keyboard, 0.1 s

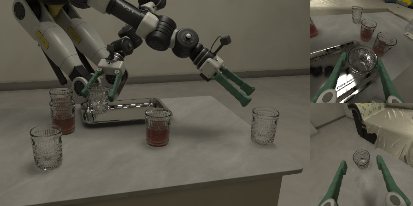R 289 322 997, 77 57 -29, -35 0 -94, 100. L -201 400 1199, -29 56 -78, -94 0 35, 96. Camera 468, 1 34 94, 100 -2 0

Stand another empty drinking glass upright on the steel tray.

L> d1 r3 w3
